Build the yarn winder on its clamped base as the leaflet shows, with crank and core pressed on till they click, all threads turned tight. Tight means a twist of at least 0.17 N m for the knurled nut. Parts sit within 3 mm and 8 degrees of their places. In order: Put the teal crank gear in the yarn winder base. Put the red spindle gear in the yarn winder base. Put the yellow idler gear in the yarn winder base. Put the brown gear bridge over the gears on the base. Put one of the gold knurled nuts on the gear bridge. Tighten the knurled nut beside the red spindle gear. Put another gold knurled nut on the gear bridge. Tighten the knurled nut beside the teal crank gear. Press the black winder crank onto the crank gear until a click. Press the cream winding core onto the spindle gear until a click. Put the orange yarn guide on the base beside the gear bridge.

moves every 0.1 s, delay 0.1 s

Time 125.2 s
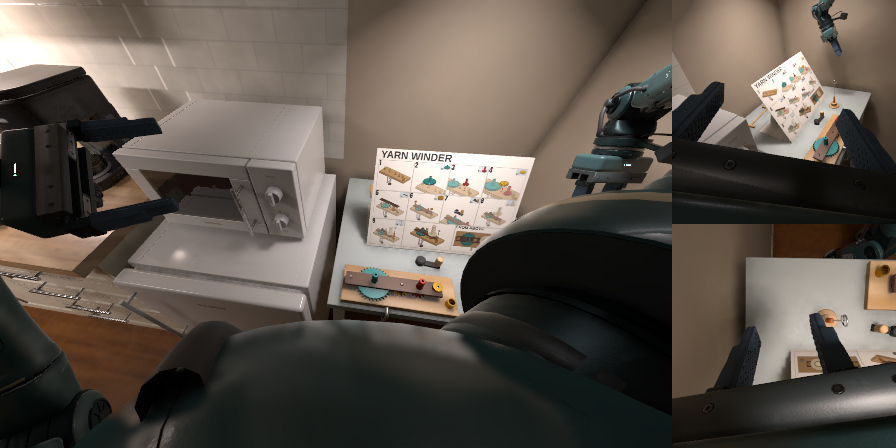C549 R628586329495589455401491491049e596492304 L446539310589506545540538416110e414595244 E472549

B497491506
B496486510
B495482514
B494478517
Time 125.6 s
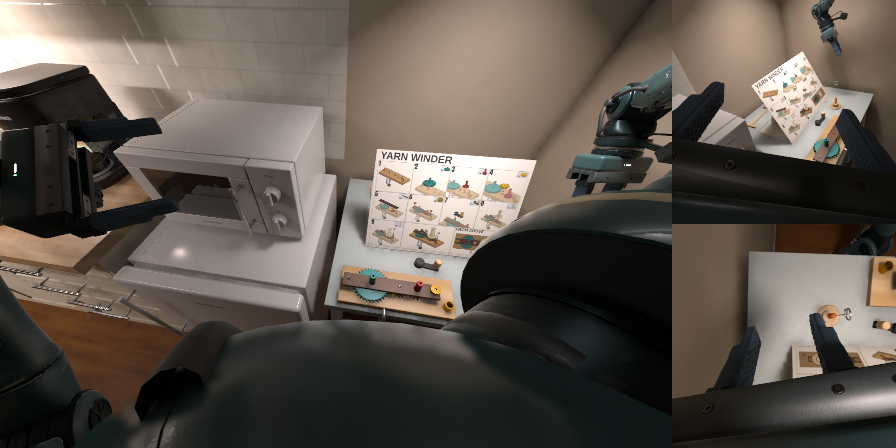C549 R628586329495589455401491491049e596492303 L446539310589506545540538416110e413595244 E472549

B492474520
B491470522
B491467525
B491465526
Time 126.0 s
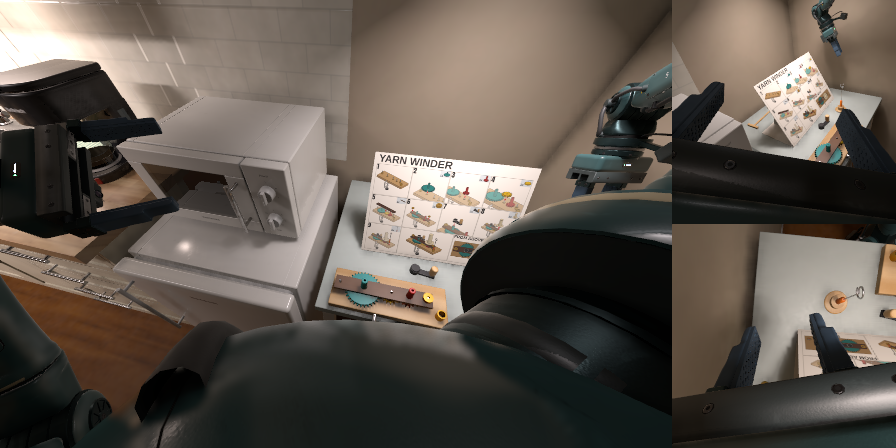C549 R628586329495589455401491491049e595492303 L446539310589506545540538416110e412595244 E472549

B490464527
B490463528
B490462528
B490463528
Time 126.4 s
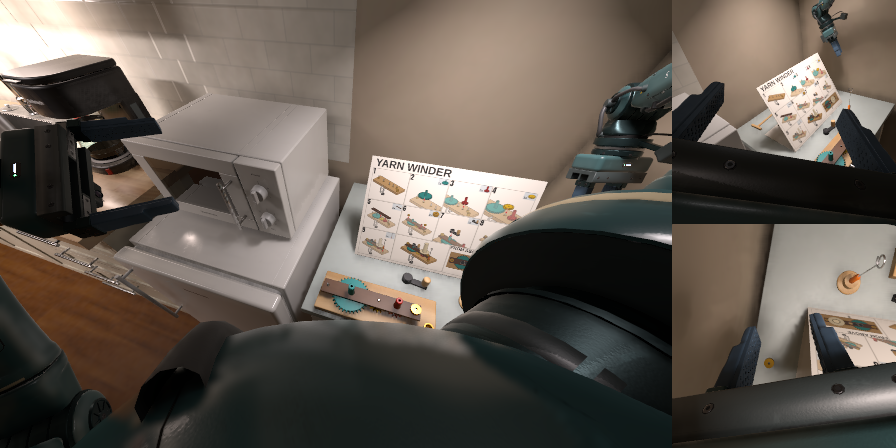C549 R628586329495589455401491491049e595492303 L446539310589506545540538416110e412595244 E472549

B490464527
B490466526
B491468524
B492471522
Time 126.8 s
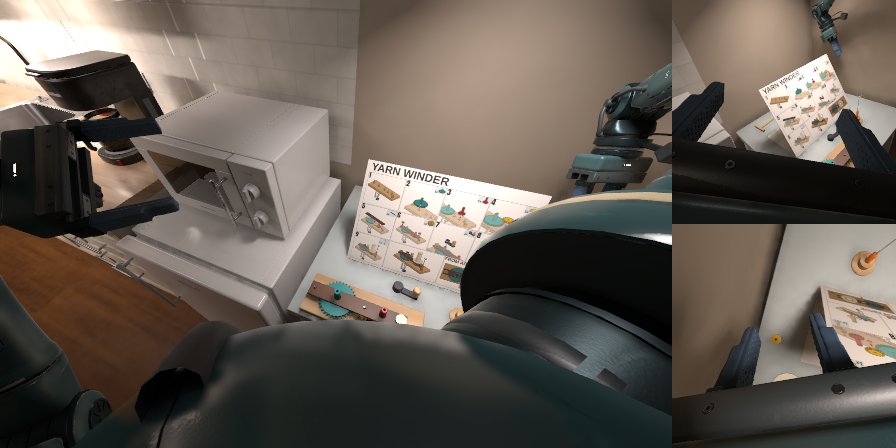C549 R628586329495589455401490491049e595492303 L446539310589506545540538416110e412595244 E472549

B493474519
B494478517
B495482514
B496487510
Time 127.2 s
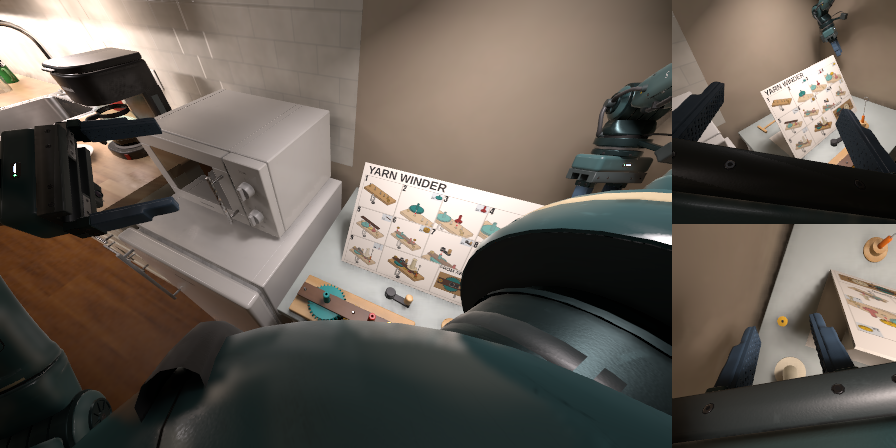C549 R628586329495589455401490491049e596492303 L446539310589506545540538416110e412595244 E472549

B497492506
hold
hold
hold
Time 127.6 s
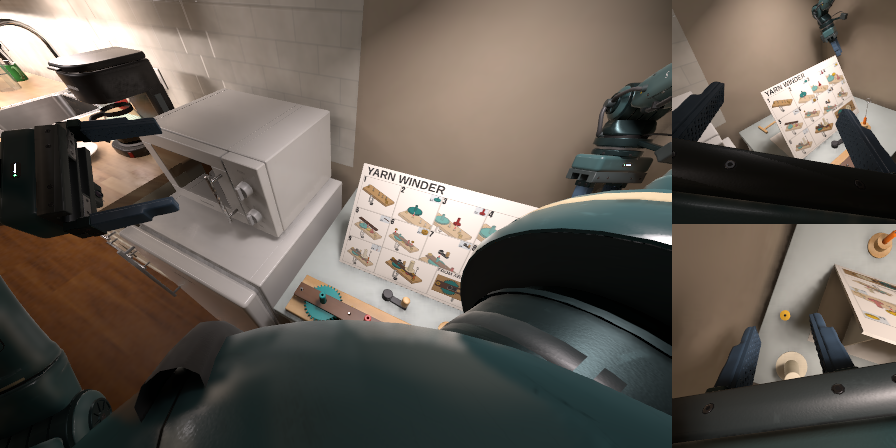C549 R628586329495589455401490491049e596492304 L446539310589506545540538416110e413595243 E472549

hold
hold
R500509499501501500500
R500519498502502499500
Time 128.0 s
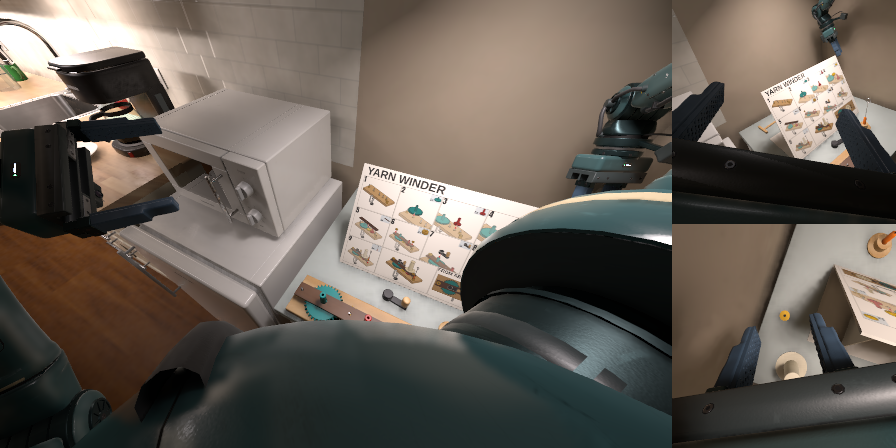C549 R628587329495590456401491491049e596492304 L446539310589506545540538416110e413595243 E472549

R501531496502503498500
R502540495503504497500
R501545495504504497500
R501546495505504498500
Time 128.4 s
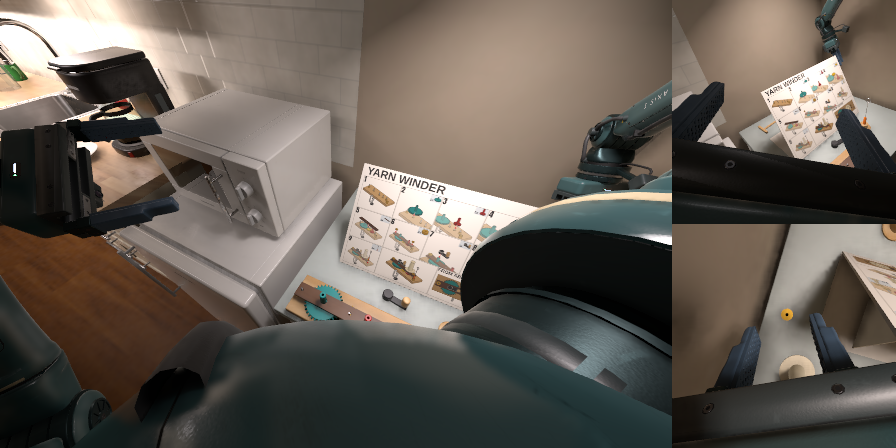C549 R629601327496591459400494496049e599497306 L446539310589506545540538416110e414595243 E472549

R501546495505504498500
R501545495504504497500
R501544495504504497500
R501540496504504497500
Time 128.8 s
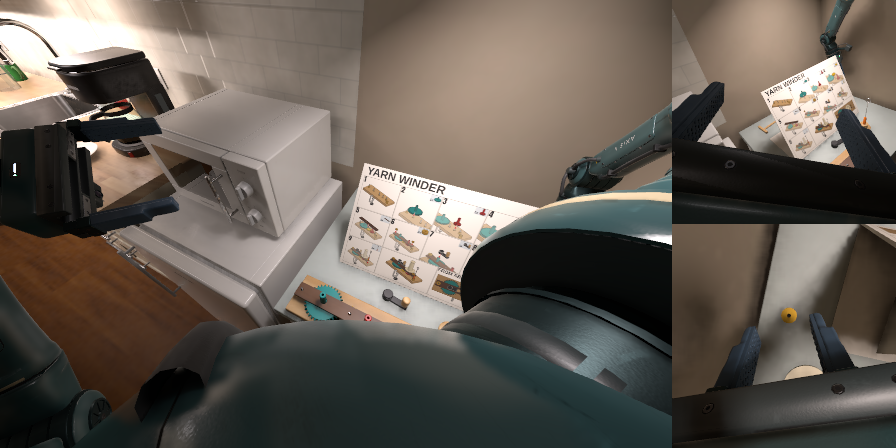C549 R629621325497594465400498502049e604507308 L446539310589506545540538416110e413595244 E472549

R501530497503503498500
R501519498502502499500
R500509499
R500503500
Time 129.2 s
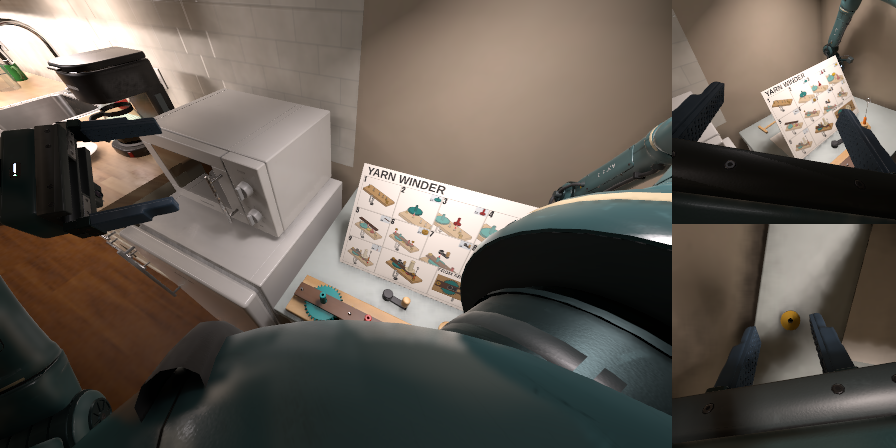C549 R629633323498595469400500507049e607516309 L446539310589506545540538416110e413595243 E472549

hold
hold
R498507499501500500500
R497514499
R497520499
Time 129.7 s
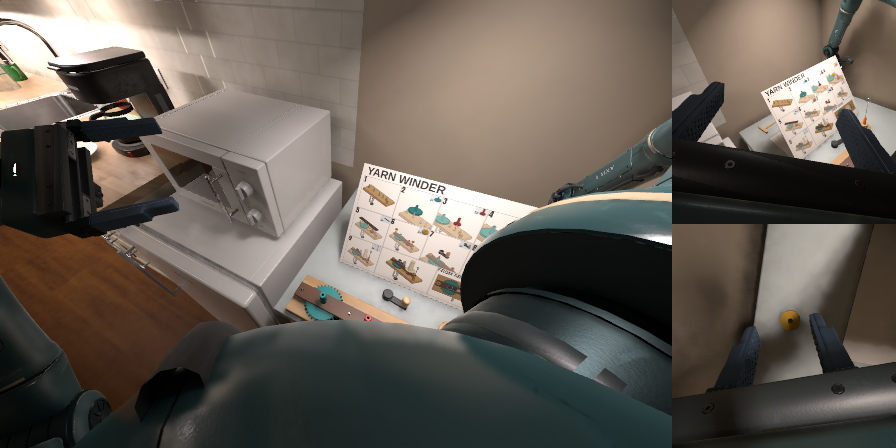C549 R629634324498595469400500507049e607518309 L446539310589506545540538416110e414595244 E472549

R498523499
R498521499
R499514500
R500507500
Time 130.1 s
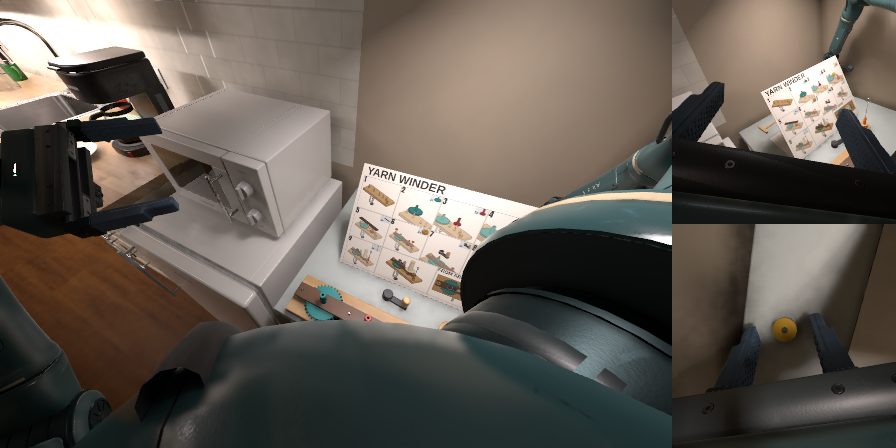C549 R628643323498595469400500507049e610526308 L446539310589506545540538416110e413595243 E472549

hold
hold
hold
R500502500500500500460
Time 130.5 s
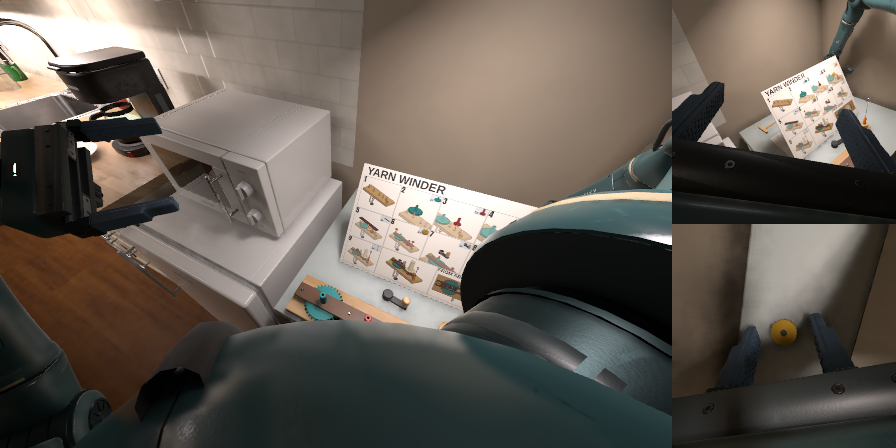C549 R628645323498595470400500507049e611527307 L446539310589506545540538416110e414595244 E472549

R501504501500500500460
R501503500500500500460
R500501500500500500465
hold
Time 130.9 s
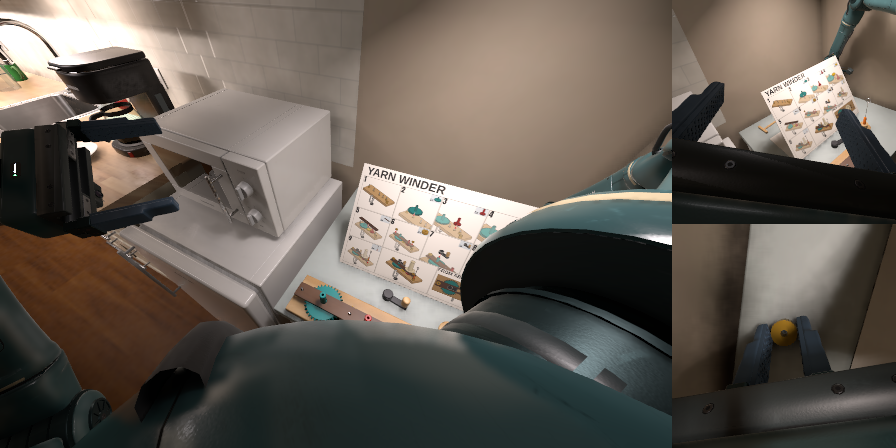C549 R628646323498595469400500507023e611529307 L446539310589506545540538416110e413595243 E472549

hold
hold
R500489500
R500476501
R500464502501500499500
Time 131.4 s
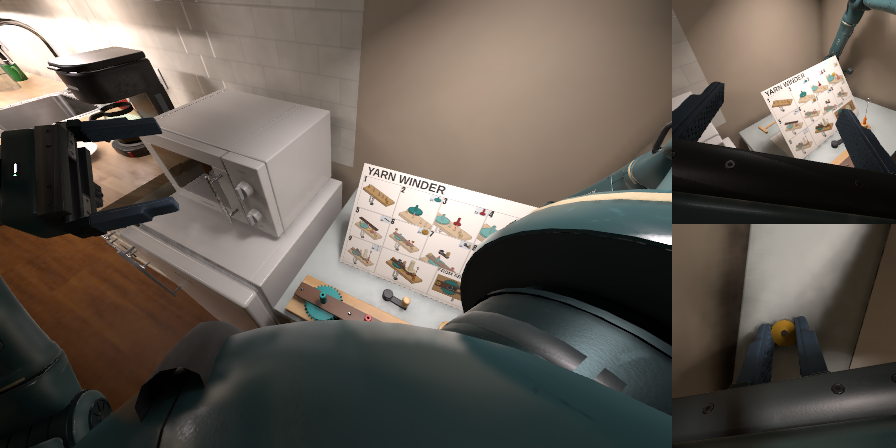C549 R628644323498595469400500507022e610527307 L446539310589506545540538416110e413595243 E472549

R501456502501500499500
R502451505502501499500
R502448507503502498500e486457492
R502447508504502497500e486458488
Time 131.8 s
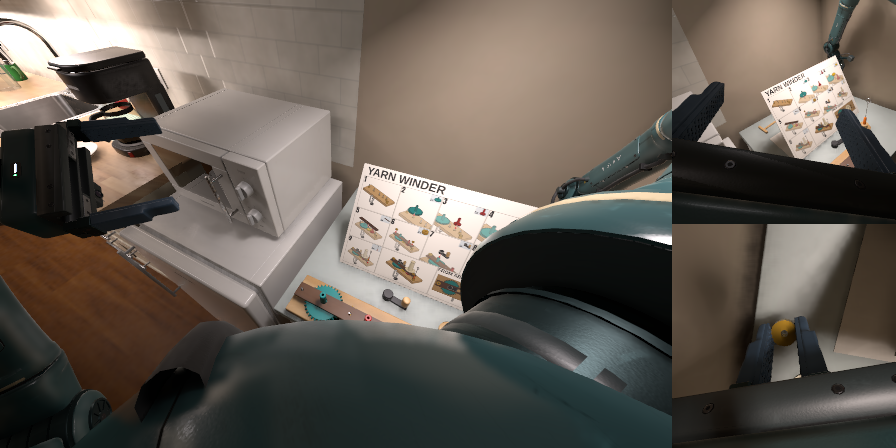C549 R629626324499596472400501507022e604510309 L446539310589506545540538416110e414595243 E472549

R502447509504502497500
R502447509504502498500
R502447509504502498500
R502448508504502497500
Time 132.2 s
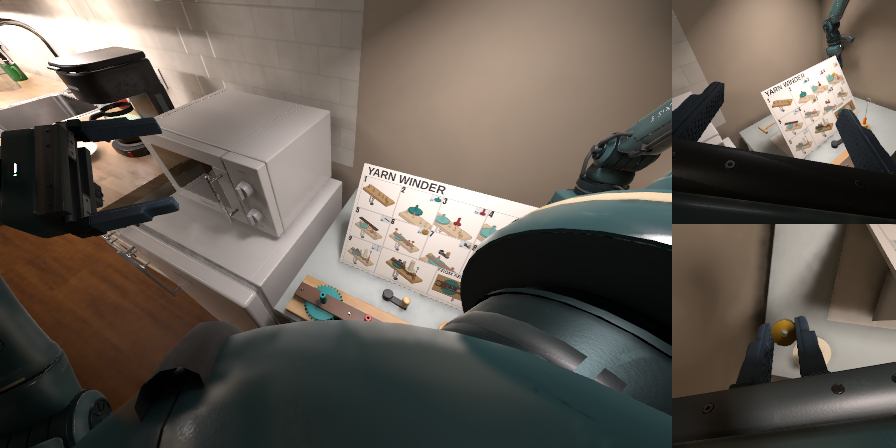C549 R629603328502598478401505510022e597492303 L446539310589506545540538416110e414595243 E472549

R502451507503502497500
R501462506502501498500
R502475505502501499500
R501488502
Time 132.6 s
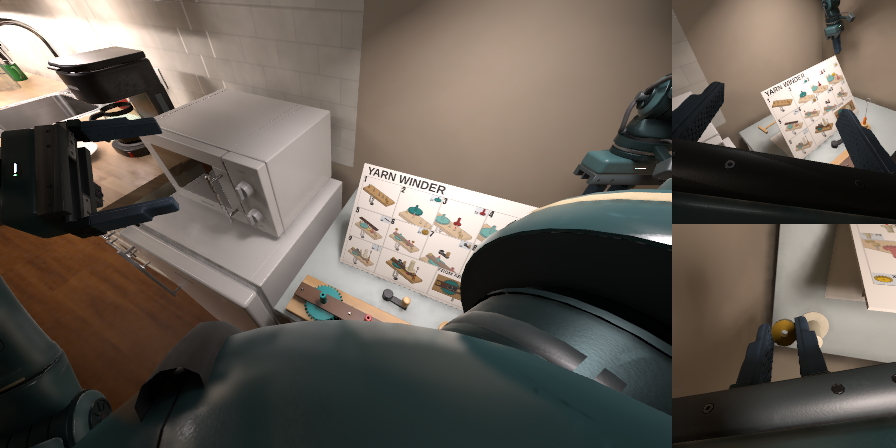C549 R630583332506598483401508513022e590481297 L446539310589506545540538416110e414595244 E472549

hold
R500500500
hold
hold
B500503500
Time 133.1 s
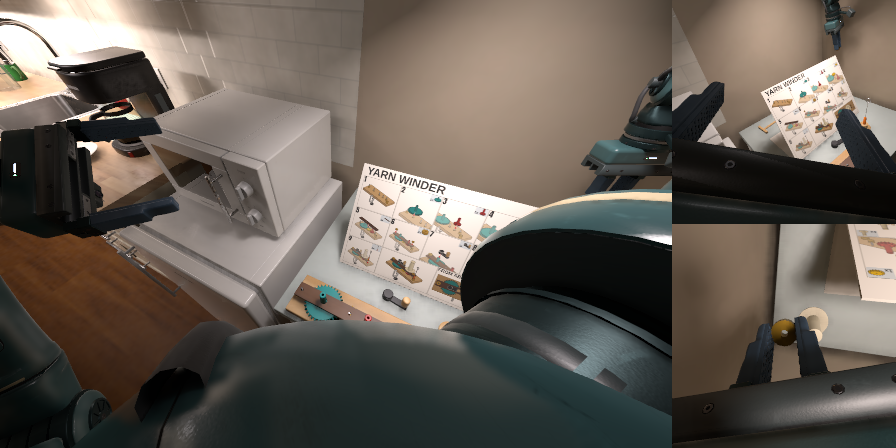C549 R630580332506599484401508514022e589479295 L446539310589506545540538416110e414595244 E472549

B498508501
B497513502
B496518503
B495523504
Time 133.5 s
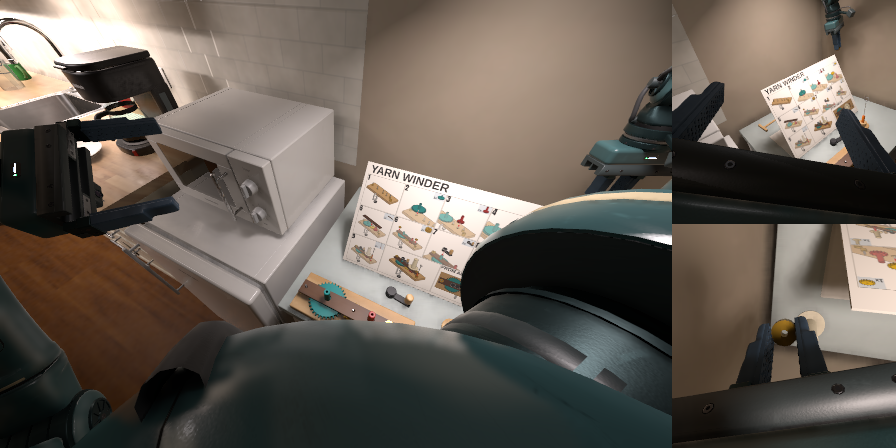C549 R630580332506599484401508514022e590479296 L446539310589506545540538416110e414595244 E472549

B494527505
B494531505
B493533505
B492535505
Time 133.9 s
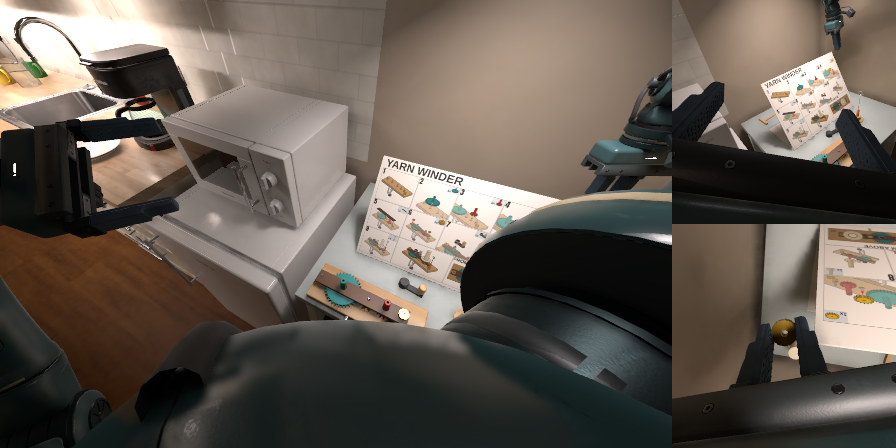C549 R630580332506599484401508514022e591479297 L446539310589506545540538416110e415595245 E472549

B492536506
B492536506
B492536506
B493534506
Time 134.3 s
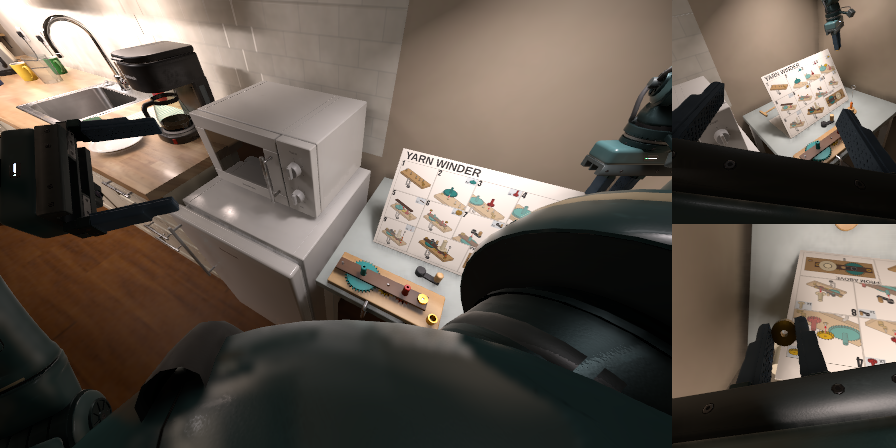C549 R630580332506599484401508514022e591479297 L446539310589506545540538416110e415595245 E472549

B493532505
B493529505
B494526504
B496522504
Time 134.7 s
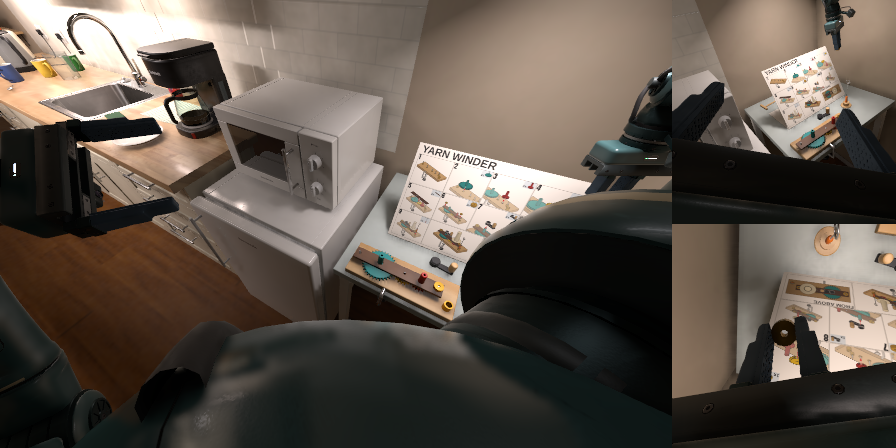C549 R630580332506599484401508514022e591479296 L446539310589506545540538416110e415595245 E472549

B497517503
B497512502
B498506501
hold
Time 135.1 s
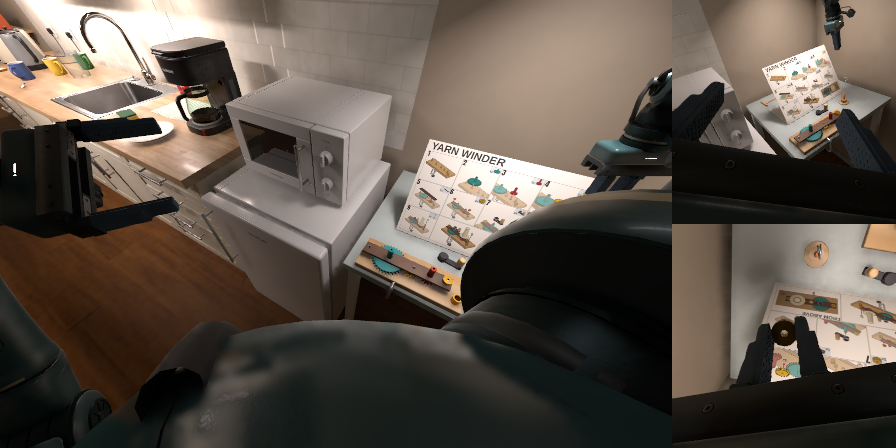C549 R630580332506599484401508514022e590479296 L446539310589506545540538416110e414595244 E472549

hold
hold
hold
hold
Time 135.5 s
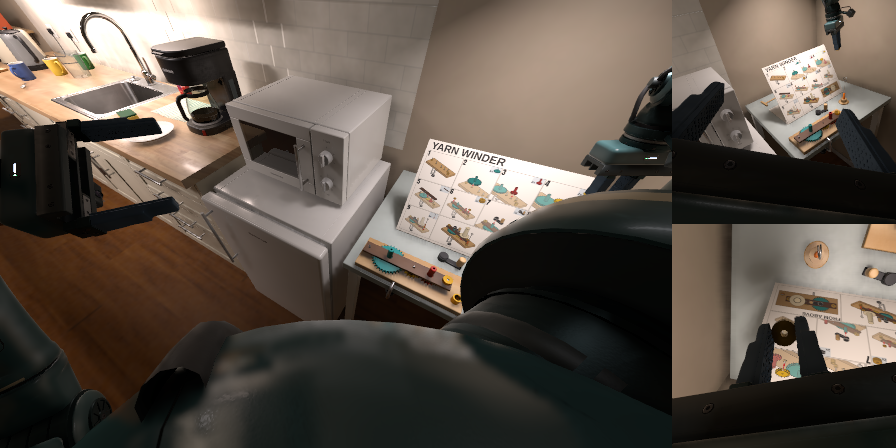C549 R630580332506599484401508514022e589479295 L446539310589506545540538416110e413595243 E472549

R493504495500504501500
R485510490500508501500
R477515485500513501500
R470518482500516502500
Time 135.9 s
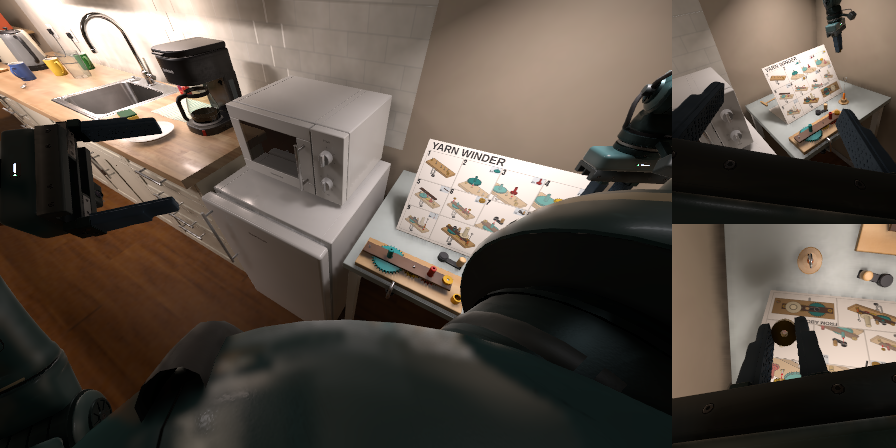C549 R626583329504599484403507522022e588478295 L446539310589506545540538416110e413595243 E472549

R467520480500518503500
R467521479500518503500
R467521479500518503500e489499508
R467520480500518503500e486500513
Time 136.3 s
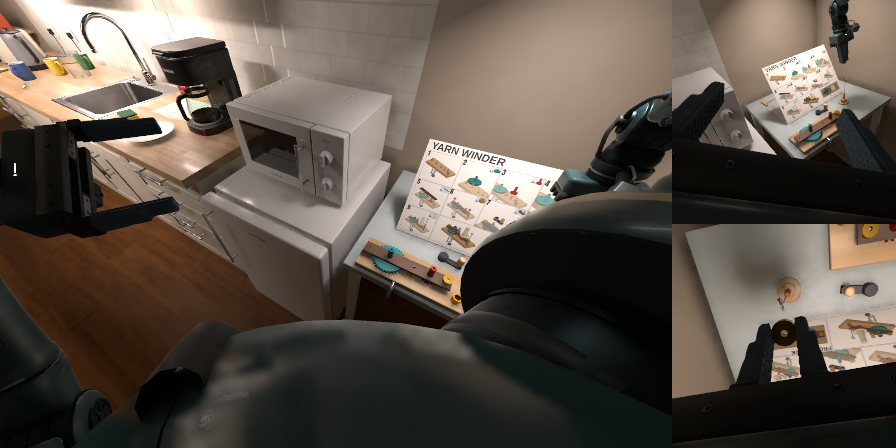C549 R612592320496599483412504547022e584477297 L446539310589506545540538416110e413595244 E472549

R467520480500518503500e491502511
R467520480500518503500e496503508
R467521480500518503500e498505508
R467521480499518503500e502506507
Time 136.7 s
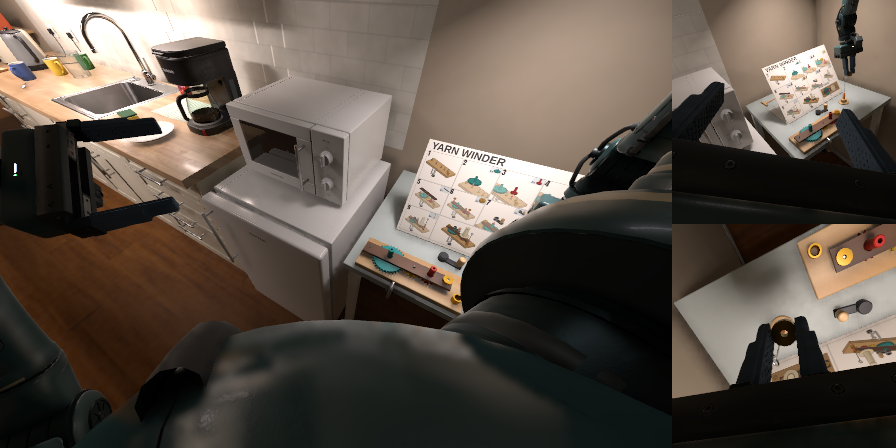C549 R598600311488598485428501569022e580477301 L446539310589506545540538416110e413595244 E472549

R467520480500518503500e507508505
R467520479500518503500e510510505
R468520480500517503500e515512504
R467521481500518503500e524516499
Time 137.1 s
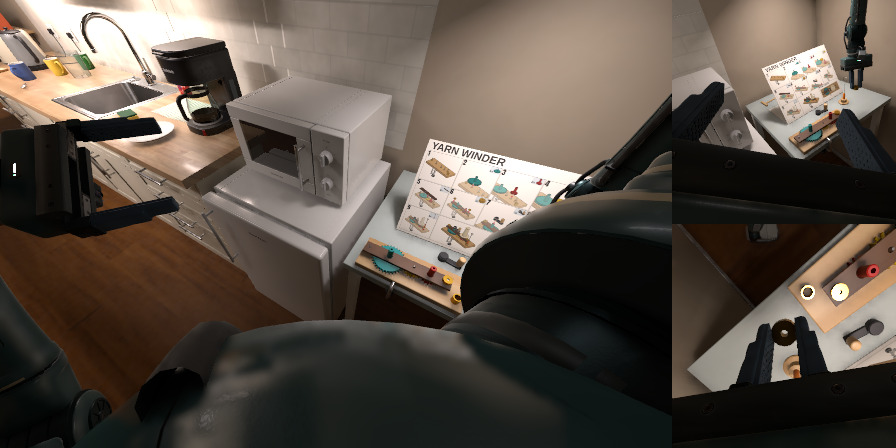C549 R584609302480597489450500586022e582481304 L446539310589506545540538416110e414595244 E472549

R466521483500518503500e536521491
R465521486500518502500
R462521494500518502500e558541469
R459521504499516503500e554553472
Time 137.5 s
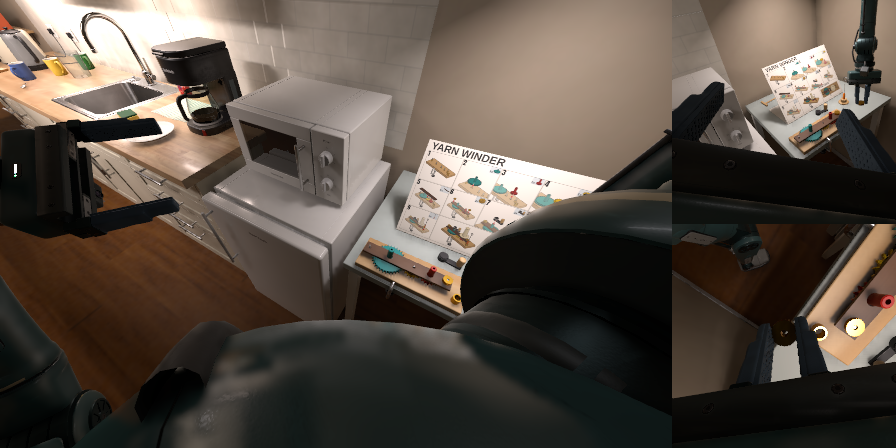C549 R569618295475597495474499597022e598490300 L446539310589506545540538416110e414595243 E472549

R458517516499513503500e540558485
R459513529500509502500e523556501
R464510538500506501500e511552510
R468507543e504547514
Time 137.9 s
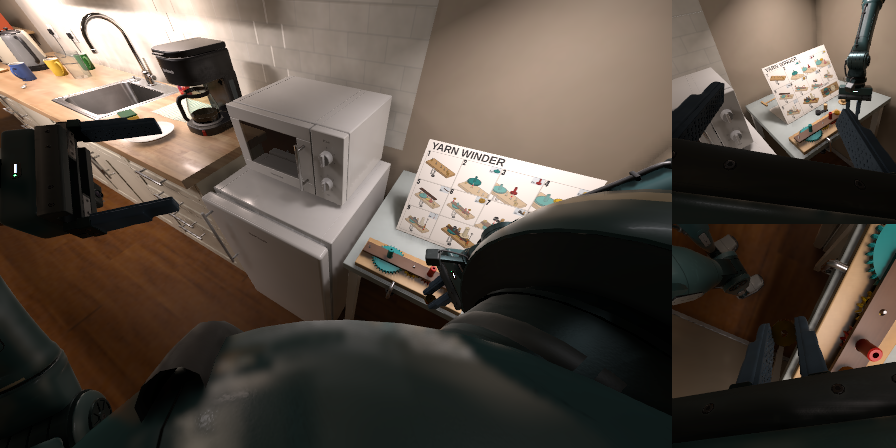C549 R551625304471596498491500600022e616514294 L446539310589506545540538416110e413595244 E472549

R470504545
R471504546500501500500
R472504547
R473504546500500501500
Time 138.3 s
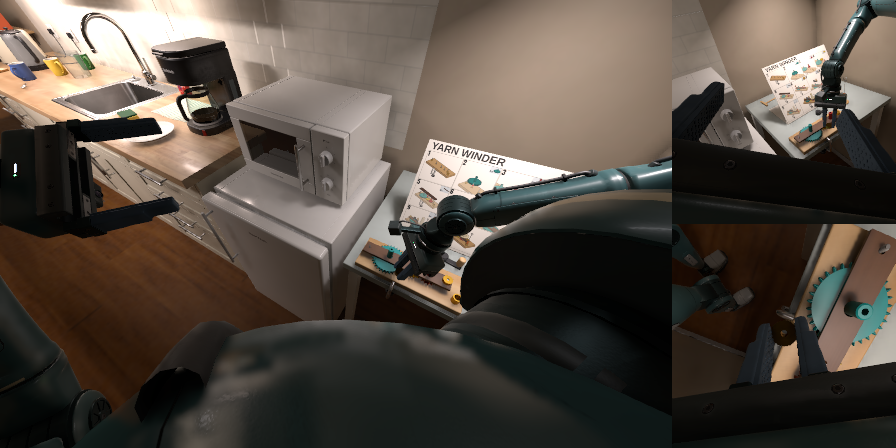C549 R538627323470595498493500600022e616535300 L446539310589506545540538416110e413595243 E472549

R473504545
R474504543
R479503535
R485502525
